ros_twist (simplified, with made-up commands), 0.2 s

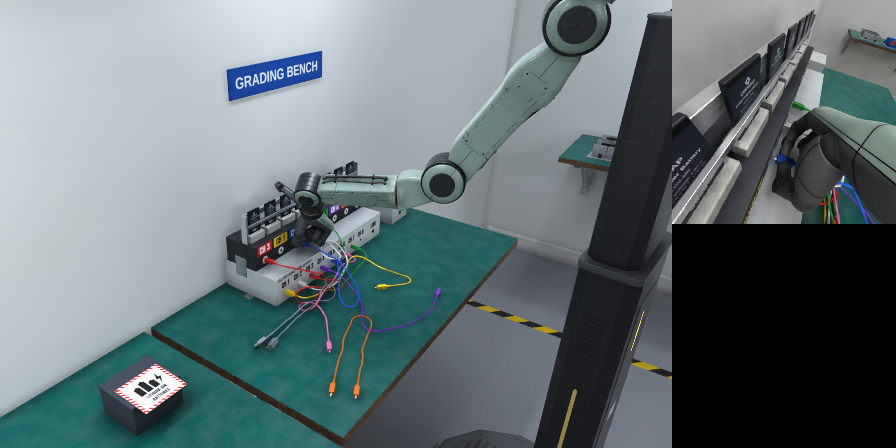R 678 151 97, 32 22 -92, 7 -98 -21, 0, tips 22 42 128, 28 67 131, 8 54 76, -14 52 68. Base. Camera -301 1133 860, 58 -68 -45, -75 -66 2

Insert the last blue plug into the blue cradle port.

twist: {linear: {x: 0.006, y: 0.000, z: 0.003}, angular: {x: 0.00, y: 0.00, z: 0.00}}
gripper: {position: 0.000}
thumb: {thumb_x: 0.001, thumb_y: 0.016, thumb_z: -0.010}
index: {index_x: 0.001, index_y: -0.020, index_z: -0.014}
middle: {middle_x: 0.000, middle_y: 0.000, middle_z: 0.000}
ring: {ring_x: 0.000, ring_y: 0.000, ring_z: 0.000}
cmd_vel: {linear: {x: 0.000, y: 0.000}, angular: {z: 0.00}}
